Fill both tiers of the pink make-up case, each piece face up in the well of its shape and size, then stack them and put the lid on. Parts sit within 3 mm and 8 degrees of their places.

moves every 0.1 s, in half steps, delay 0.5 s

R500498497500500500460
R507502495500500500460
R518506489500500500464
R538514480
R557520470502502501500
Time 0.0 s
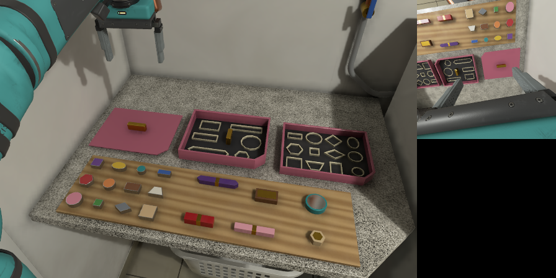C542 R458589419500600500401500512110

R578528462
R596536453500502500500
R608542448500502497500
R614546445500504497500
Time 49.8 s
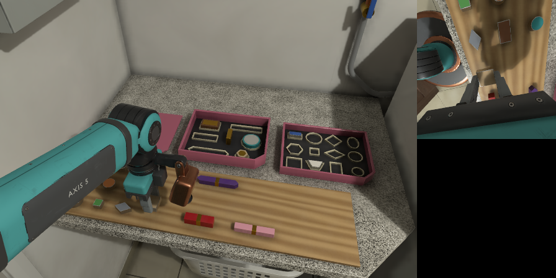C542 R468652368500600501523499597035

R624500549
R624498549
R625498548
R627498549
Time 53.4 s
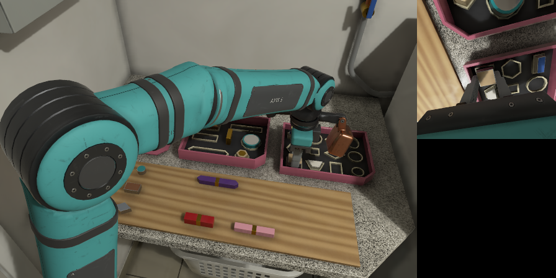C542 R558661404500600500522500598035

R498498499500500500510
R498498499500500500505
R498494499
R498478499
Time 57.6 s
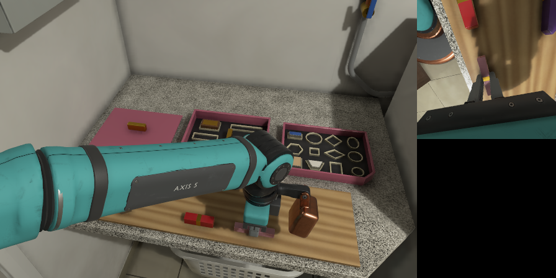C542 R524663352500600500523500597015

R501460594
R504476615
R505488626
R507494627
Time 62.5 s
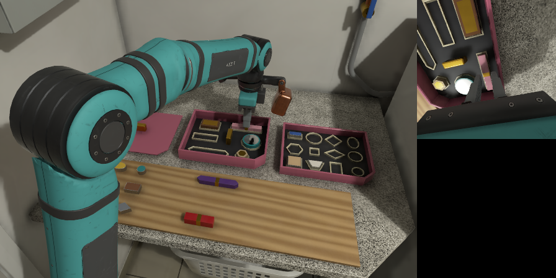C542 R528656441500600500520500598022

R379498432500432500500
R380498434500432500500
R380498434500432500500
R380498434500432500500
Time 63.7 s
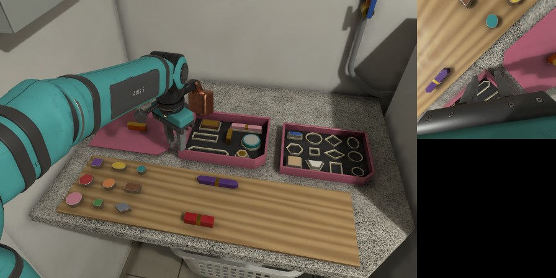C542 R472652411501600500421501561036

R485510493
hold
hold
hold
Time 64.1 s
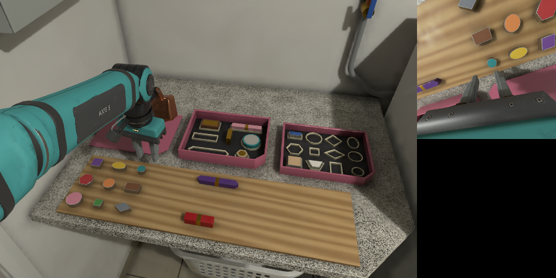C542 R455654402501600500404501529036

hold
hold
R501498498
hold
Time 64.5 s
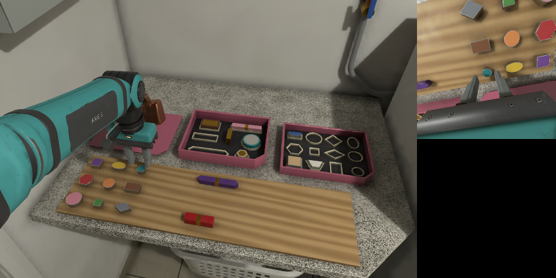C542 R453656400500600500402500522036

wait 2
R498514499
R497528500
R497536500
R500530500
R500520500
R501512498
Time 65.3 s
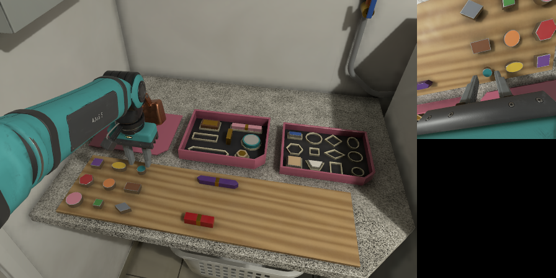C542 R453656400500600500402500522036

hold
hold
hold
R498498499500500500479
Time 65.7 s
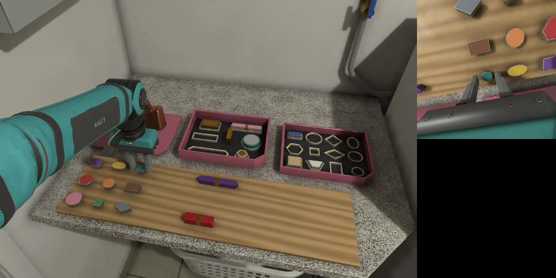C542 R453662401500600500402500522036

hold
hold
hold
R500490497
R500476497
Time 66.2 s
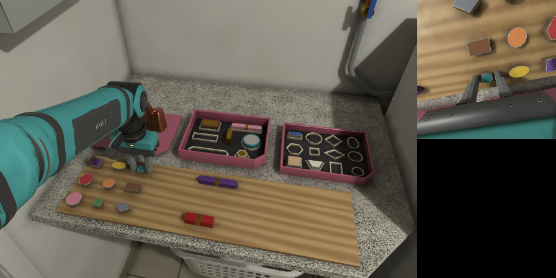C542 R453663401500600500402500522036

R510456498
R524440497
R555440497
R589452495
R620468495
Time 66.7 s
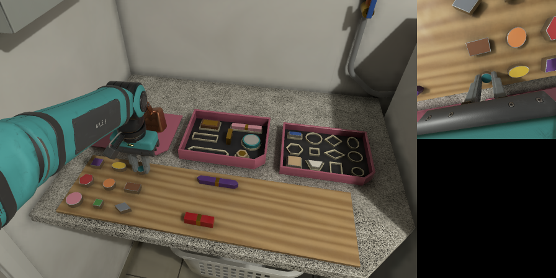C542 R453662401500600500402500522023

R636484493
R643492494
R644498492
R644498492
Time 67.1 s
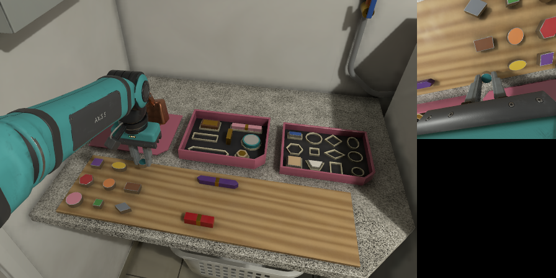C542 R458653400500600500402500522023

R644498492
R643498494
R643500494
R641500492
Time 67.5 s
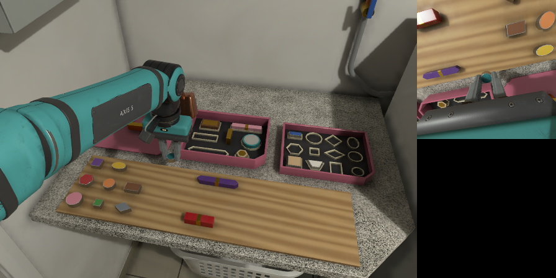C542 R480651400499600500403499522023

R643500491
R641498492
R643498494
R643498494
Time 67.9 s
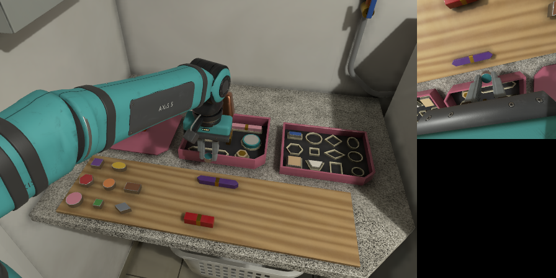C542 R505650399499600500403499522023

R643498494
R641498492
R641500492
R641500492
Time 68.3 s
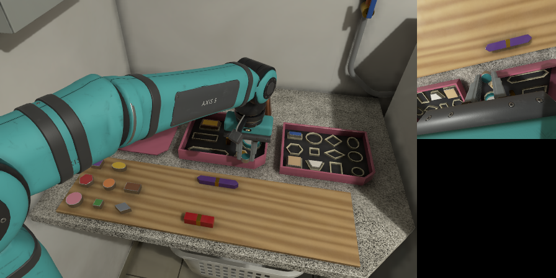C542 R529650398499600500403499522023

R640498494
R640498494
R640500494
R631506495
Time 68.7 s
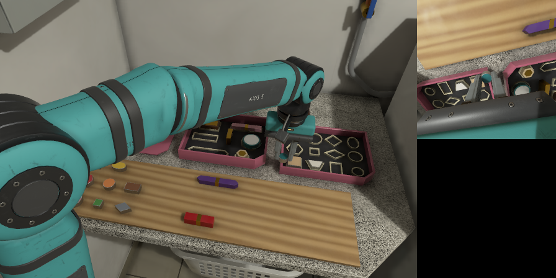C542 R550650397499600500403499522023

R616512494
R586520495
R555526495
R527522497501500498500
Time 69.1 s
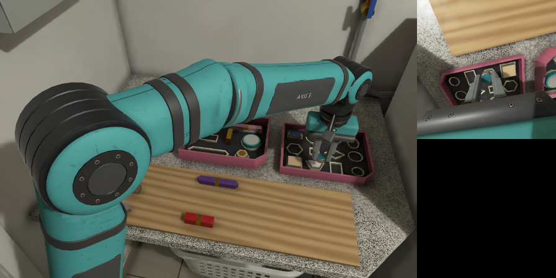C542 R578650396500600500403500522023

R510512498
hold
hold
hold
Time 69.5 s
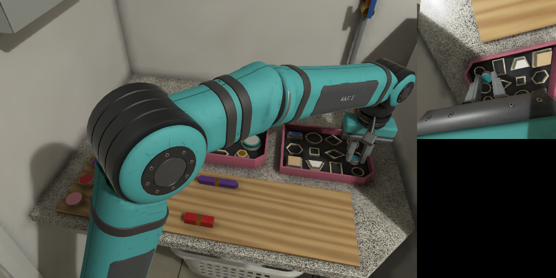C542 R597653395500600500403500522023

hold
hold
R496496499
hold
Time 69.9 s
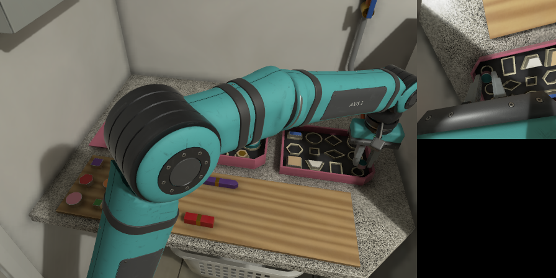C542 R599656395500600500403500522023

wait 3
R498510499
R498520499
R498528499
R497524497
R497516497
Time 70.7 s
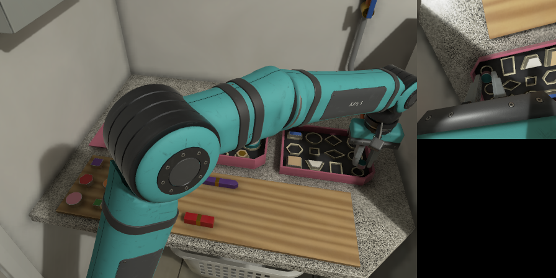C542 R599656395500600500403500522023

R498510499
R498508499
R498508499
hold
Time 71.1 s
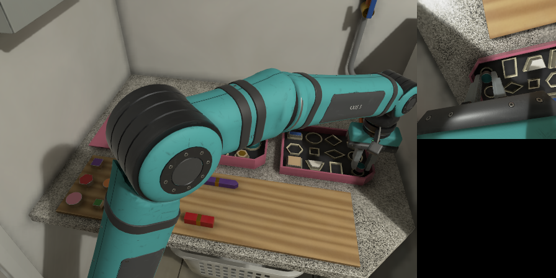C542 R599660395500600500403500522023

hold
R498498499
hold
hold
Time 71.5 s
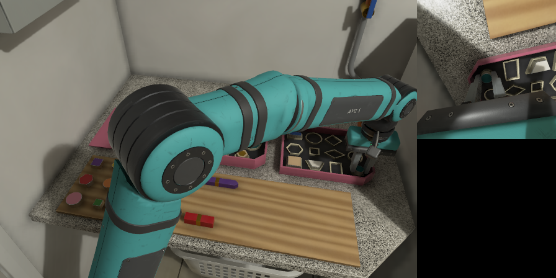C542 R599662395500600500403500522023

R498498499500500500510
R498498499500500500507
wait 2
R497486497
R497468497
R484456494500494500500
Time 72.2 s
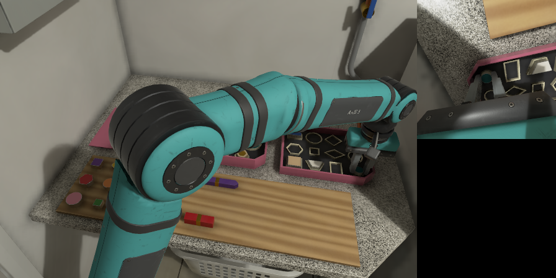C542 R599663395500600500403500522032

R461456487500484500500
R427466477500470500500
R398478465500458500500
R378486458500450500503
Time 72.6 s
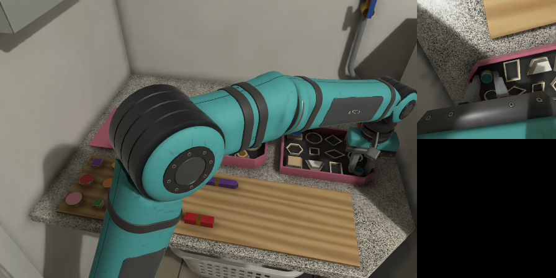C542 R599661395500600500403500522030

R369492456500446500500
R368496454500446500500
R368498454500446500500
R368498454500446500500
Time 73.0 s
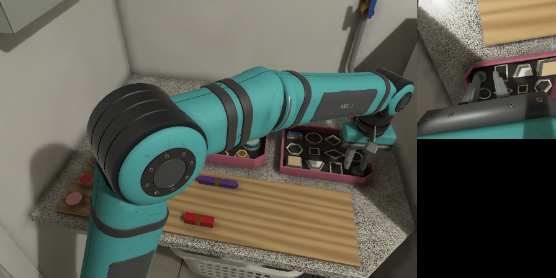C542 R589656392500600500400500508030

R368498454500446500500
R368496454500446503500
R368496454500446503500
R366496456499446502500
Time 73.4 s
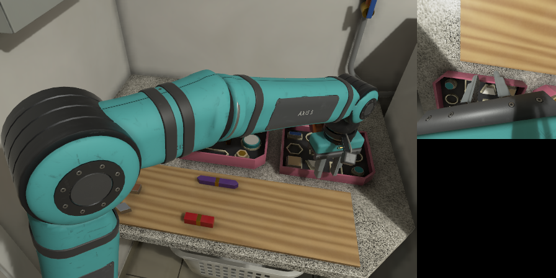C542 R570655385501600500402500480033

R368498454500448500500
R366498456500446500500
R368498454502446501500
R368498454499446502500
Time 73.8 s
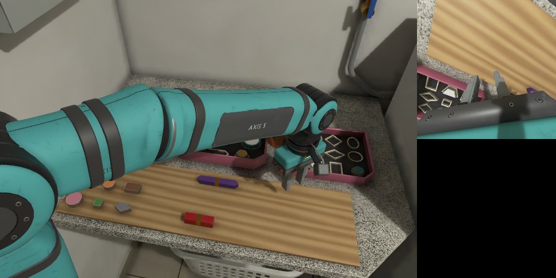C542 R545655377500600500416500446033

R368498454499446502500
R375498458499448502500
R389498463500452503500
R413498470500460503500
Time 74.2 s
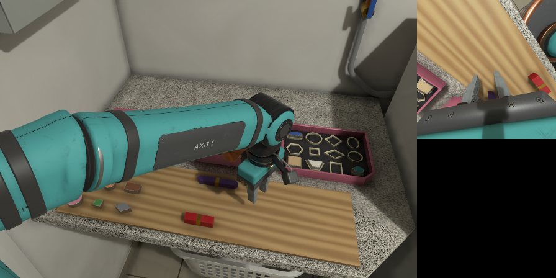C542 R522655369501600500437501422033

R435500478500470503500
R459500486500482500500
hold
hold
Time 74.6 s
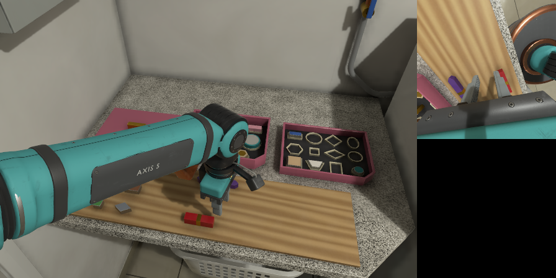C542 R501655362501600500464500407033

R498498499
hold
hold
hold
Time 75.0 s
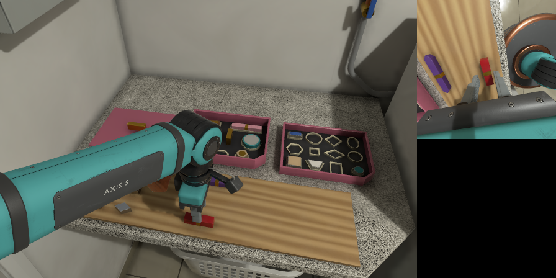C542 R492656359501600500478500403033

hold
R501498498
hold
R501500498
R501500498
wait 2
R503512497
R503528497
R503534497
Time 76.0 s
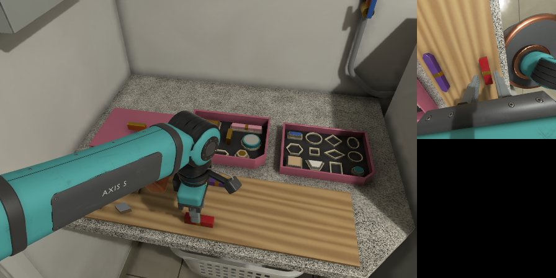C542 R492656359500600500477500403033

R501530498
R501520498
R501514498
hold
hold
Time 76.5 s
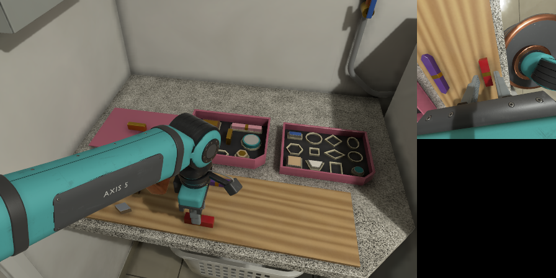C542 R492659359500600500477500403033

hold
R498498499502500501479
hold
hold
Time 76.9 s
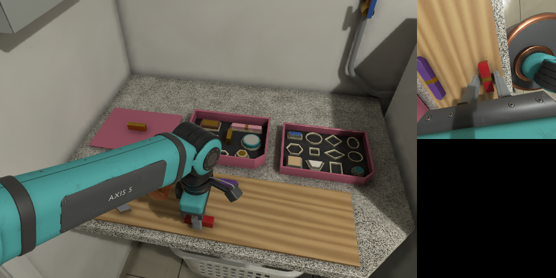C542 R493662359500600500477500403033

hold
R500490497
R500476497500500500492
R500456506
